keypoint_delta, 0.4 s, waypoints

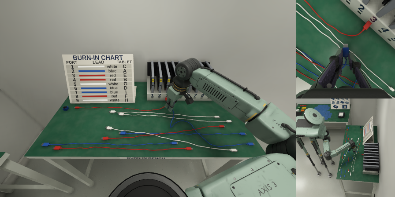R 121 463 429, -11 98 14, 79 0 61, 15. Base. Head 0 43. Camera 1351, 0 69 73, 100 0 0

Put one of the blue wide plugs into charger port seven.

R626505517526498533511498497 B500500500
